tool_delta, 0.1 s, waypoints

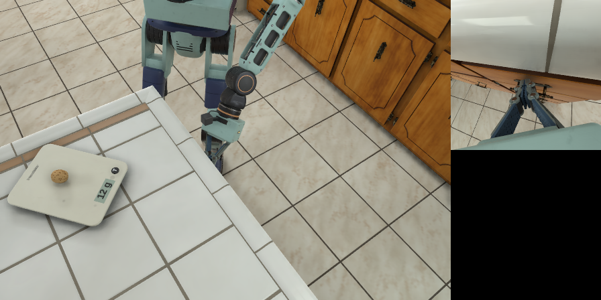R -19 874 547, -32 76 -56, -86 1 51, 0. Camera 971, 4 81 59, 100 -5 0

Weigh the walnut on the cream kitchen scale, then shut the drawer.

R502502501500500500500
